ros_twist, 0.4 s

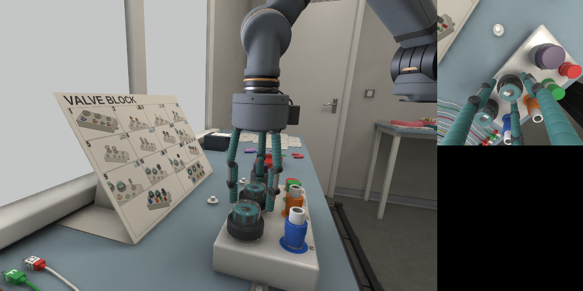R 536 136 77, -1 0 -100, -11 -99 0, 66. Camera 496 542 269, 27 -94 -22, -96 -28 3

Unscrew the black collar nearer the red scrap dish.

twist: {linear: {x: 0.000, y: 0.000, z: 0.000}, angular: {x: -0.02, y: 0.00, z: -2.12}}
gripper: {position: 0.066}
